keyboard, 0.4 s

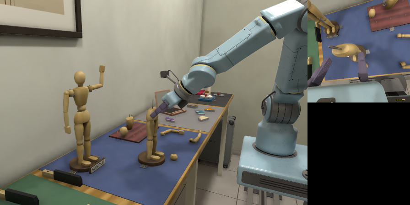R 37 214 776, -63 72 29, 42 1 91, 70. Base. Camera 1223, 0 24 97, 100 -2 0

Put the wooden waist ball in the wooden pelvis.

> d37 f54 s8 q2 x27
